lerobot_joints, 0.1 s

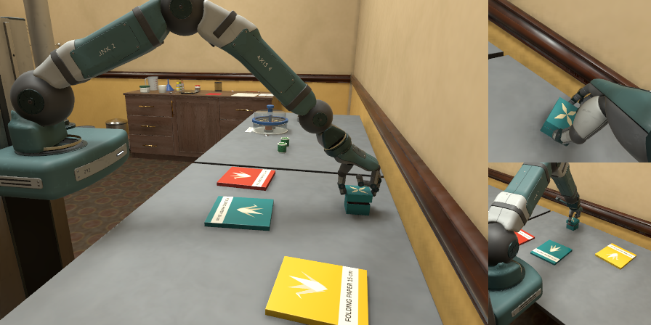R joints -15 54 80 6 20, 737 206 835, 3 22 -97, 100 -2 2, 37, tips 15 10 124, 15 82 126, 6 44 72. Torso joints 597. Camera 598 -638 1175, -17 93 -31, 98 18 0
{"j1.pos": -14.8, "j2.pos": 53.7, "j3.pos": 80.2, "j4.pos": 6.0, "j5.pos": 20.4, "grip.pos": 39, "thumb_x.pos": 14.7, "thumb_y.pos": 10.4, "thumb_z.pos": 124.2, "index_x.pos": 15.5, "index_y.pos": 82.1, "index_z.pos": 125.7, "middle_x.pos": 6.0, "middle_y.pos": 43.5, "middle_z.pos": 71.7, "t1.pos": 596.5}

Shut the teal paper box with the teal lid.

{"j1.pos": -14.8, "j2.pos": 54.1, "j3.pos": 80.1, "j4.pos": 5.7, "j5.pos": 20.4, "grip.pos": 36, "thumb_x.pos": 15.0, "thumb_y.pos": 11.9, "thumb_z.pos": 124.3, "index_x.pos": 15.6, "index_y.pos": 80.7, "index_z.pos": 125.7, "middle_x.pos": 5.9, "middle_y.pos": 43.5, "middle_z.pos": 72.4, "t1.pos": 596.5}
